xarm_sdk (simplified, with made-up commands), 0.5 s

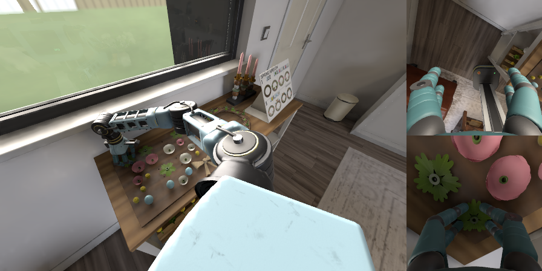R 570 -295 25, 0 0 -100, -43 90 0, 18, tips 19 -17 131, 19 17 131, -19 28 131, -19 -29 131. L 543 199 283, 0 0 -100, 0 -100 0, 112, tips 19 66 131, 19 -66 131, -19 -66 131, -19 66 131. Base. Head -67 45. Camera 86 -75 582, 27 -65 -71, -92 -39 0
right.set_servo_cartesian([570.2, -294.8, 24.9, -179.8, -0.1, -154.7])
right.set_gripper_position(135)
right.move_thumb(18.8, -17.2, 130.8)
right.move_index(18.6, 16.6, 131.1)
right.move_middle(-18.6, 27.7, 131.1)
right.move_ring(-18.6, -28.5, 131.1)
left.set_servo_cartesian([542.9, 199.3, 282.7, -180.0, 0.1, 0.0])
left.set_gripper_position(850)
left.move_thumb(18.6, 66.1, 131.0)
left.move_index(18.6, -66.1, 131.0)
left.move_middle(-18.6, -66.1, 131.0)
left.move_ring(-18.6, 66.1, 131.0)
base.move(0.0, 0.0, 0.0)
head.move(-66.9, 45.3)

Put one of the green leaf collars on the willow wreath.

right.set_servo_cartesian([570.2, -294.9, 24.1, -179.9, -0.1, -154.7])
right.set_gripper_position(80)
right.move_thumb(18.8, -10.0, 130.8)
right.move_index(18.6, 15.7, 131.3)
right.move_middle(-18.6, 27.8, 131.4)
right.move_ring(-18.6, -28.4, 130.8)
left.set_servo_cartesian([543.2, 199.2, 282.7, -180.0, 0.0, 0.1])
base.move(0.0, 0.2, 0.0)
